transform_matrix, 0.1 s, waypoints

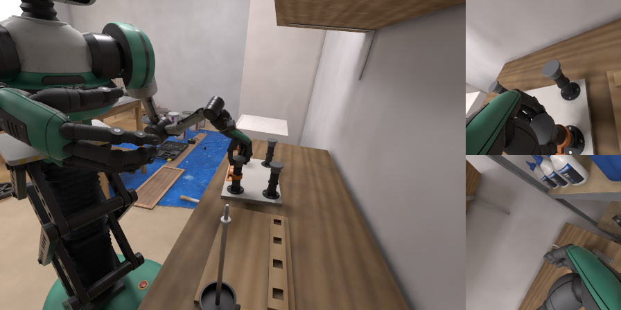R 459 -52 410, 17 99 -3, 91 -17 -39, 96, tips 15 -12 123, 21 106 124, 4 106 125, -13 107 122, -28 104 102. L 360 404 145, 0 0 -100, -48 -88 0, 36, tips 15 -18 124, 21 -71 126, 3 -69 126, -12 -68 122, -28 -70 109. Base. Camera 748 -215 503, -51 75 -42, 80 59 9
right matrix: 0.386 0.907 0.169 0.459 -0.042 -0.166 0.985 -0.052 0.922 -0.387 -0.026 0.410; gripper: 0.096; thumb: 0.015 -0.012 0.123; index: 0.021 0.106 0.124; middle: 0.004 0.106 0.125; ring: -0.013 0.107 0.122; little: -0.028 0.104 0.102
left matrix: 0.877 -0.480 0.005 0.360 -0.480 -0.877 -0.004 0.404 0.006 0.001 -1.000 0.145; gripper: 0.036; thumb: 0.015 -0.018 0.124; index: 0.021 -0.071 0.126; middle: 0.003 -0.069 0.126; ring: -0.012 -0.068 0.122; little: -0.028 -0.070 0.109
base: 0.000 0.000 0.000

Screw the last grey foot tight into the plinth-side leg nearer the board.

right matrix: 0.383 0.908 0.169 0.459 -0.038 -0.167 0.985 -0.052 0.923 -0.383 -0.029 0.410
left matrix: 0.767 -0.642 0.004 0.360 -0.642 -0.767 -0.002 0.404 0.005 -0.001 -1.000 0.144; gripper: 0.019; thumb: 0.015 -0.032 0.122; index: 0.021 -0.061 0.124; middle: 0.004 -0.068 0.125; ring: -0.012 -0.063 0.122; little: -0.028 -0.065 0.109
base: 0.000 0.000 -0.001
